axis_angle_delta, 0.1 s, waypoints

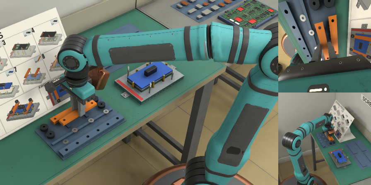R 370 319 45, 0 0 -100, 98 18 0, 21. Camera -451 742 984, 57 -46 -68, -58 -81 6

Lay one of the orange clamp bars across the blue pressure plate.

position: 0.9 -7.5 2.9; rotation: 0.01 -0.02 1.00 17.8; gripper: 1.2
